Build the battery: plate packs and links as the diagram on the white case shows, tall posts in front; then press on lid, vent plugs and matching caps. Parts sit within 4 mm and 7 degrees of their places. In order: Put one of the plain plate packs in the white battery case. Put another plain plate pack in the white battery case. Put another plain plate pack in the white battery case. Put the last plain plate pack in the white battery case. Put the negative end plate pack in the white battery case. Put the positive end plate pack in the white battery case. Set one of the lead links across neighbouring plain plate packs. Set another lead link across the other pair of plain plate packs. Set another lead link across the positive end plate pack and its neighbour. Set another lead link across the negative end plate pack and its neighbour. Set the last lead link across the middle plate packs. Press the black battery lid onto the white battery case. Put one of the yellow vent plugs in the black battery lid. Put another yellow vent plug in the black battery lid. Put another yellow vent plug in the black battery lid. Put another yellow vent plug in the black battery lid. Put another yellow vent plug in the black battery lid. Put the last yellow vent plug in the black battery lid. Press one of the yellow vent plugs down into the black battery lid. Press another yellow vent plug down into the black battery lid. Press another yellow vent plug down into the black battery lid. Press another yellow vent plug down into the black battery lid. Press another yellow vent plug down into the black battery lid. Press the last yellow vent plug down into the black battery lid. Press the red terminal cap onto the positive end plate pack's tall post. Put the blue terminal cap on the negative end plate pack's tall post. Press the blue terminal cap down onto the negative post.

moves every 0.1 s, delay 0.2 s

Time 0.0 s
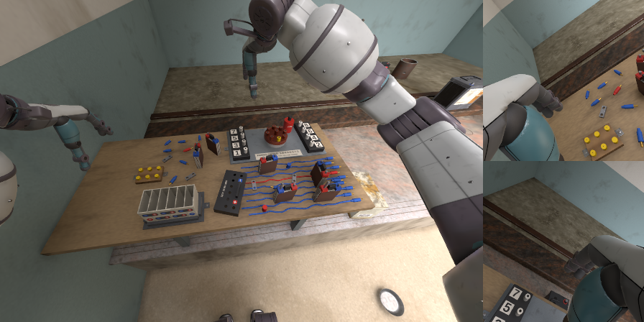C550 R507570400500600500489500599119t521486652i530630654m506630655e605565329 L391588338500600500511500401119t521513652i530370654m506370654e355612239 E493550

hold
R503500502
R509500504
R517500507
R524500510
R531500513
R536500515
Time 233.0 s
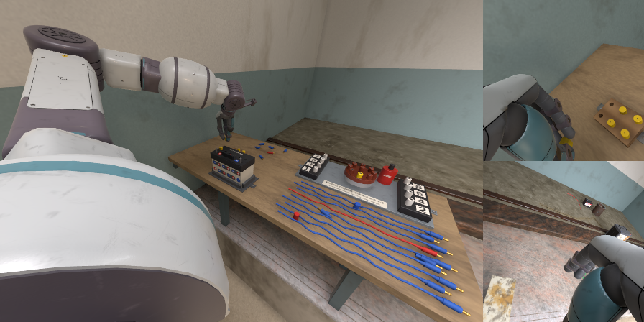C531 R667535232500600500594500533119t521486652i530630654m506630655e613551137 L480583442499600503559503420007t521458653i534431654m509430654e398501364 E570531

L501501469499486501500
L500503476499489501500
L500505483499492501500
L500505490499495501500
L501503495
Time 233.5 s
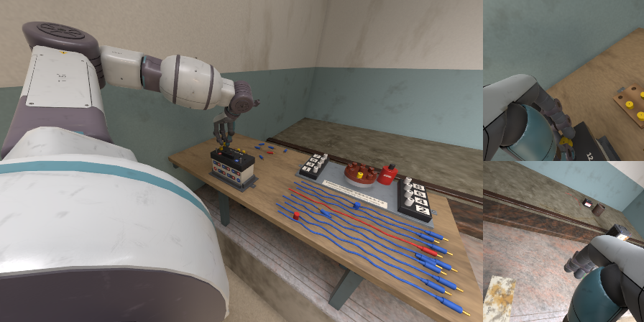C531 R667535232500600500594500533119t521486652i530630654m506630655e613551137 L480583427498600503576504436007t521458653i534431654m509430654e400500364 E570531

hold
hold
hold
L500503500
L501505500e500505502
L501508500
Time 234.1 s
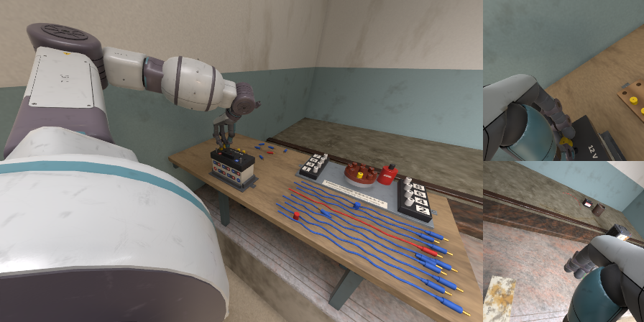C531 R667535232500600500594500533119t521486652i530630654m506630655e613551137 L480583426497600503577504436007t521458653i534431654m509430654e400500365 E570531

L501508501
L500507500
L500506500
L500505500
L500505500
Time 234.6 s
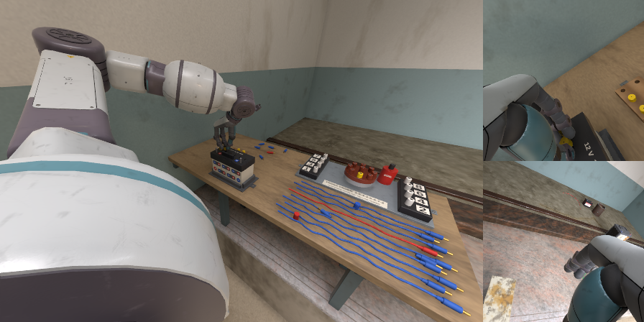C531 R667535232500600500594500533119t521486652i530630654m506630655e613551137 L480587426497600503577504436007t521458653i534431654m509430654e401502366 E570531

hold
L500502500
hold
hold
Lt500490497i499504499m499505498
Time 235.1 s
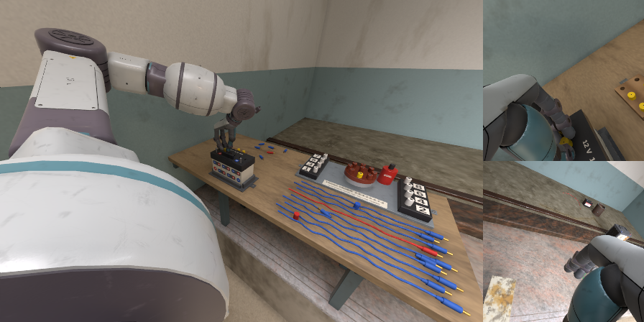C531 R667535232500600500594500533119t521486652i530630654m506630655e613551137 L480588426497600503577504436007t521458653i534431654m509431654e401502366 E570531

Lt500497499i500501499m500502499
Lt500501500i500499500m500499500
L500501500
Li500499500m500498500
Lt500501500i500499500
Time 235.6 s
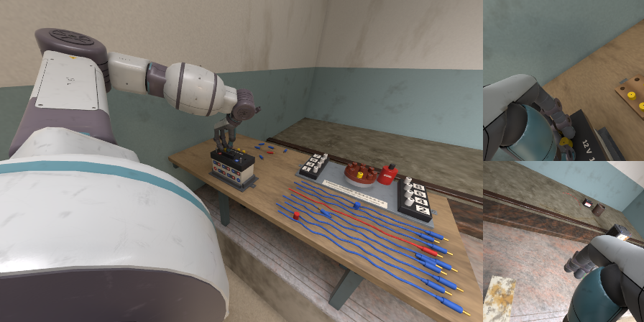C531 R667535232500600500594500533119t521486652i530630654m506630655e613551137 L480588426497600503577504436009t521460653i534430654m509430654e401502366 E570531

Lt500503500i500497500m500496500
Li500496500m501495501
Lt500503500m501495501
L500501501t500501500i500499500m501495501
Lt500498500
